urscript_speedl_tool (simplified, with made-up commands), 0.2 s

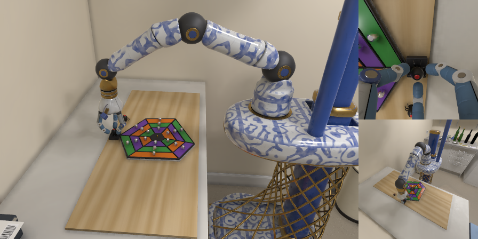R -248 627 966, -1 100 3, -84 -2 54, 31, tips 0 -24 146, 19 11 146, -21 12 146. Base. Camera 675, 1 51 86, 100 -2 0

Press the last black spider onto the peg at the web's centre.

speedl(in_tool([-0.011, 0.004, -0.063, 0.00, 0.00, -0.13]), a=5)
rq_move(180)
set_thumb([0.000, 0.008, 0.003])
set_index([-0.006, -0.005, 0.001])
set_middle([0.006, -0.003, 0.003])
set_base([0.000, 0.000, 0.00])
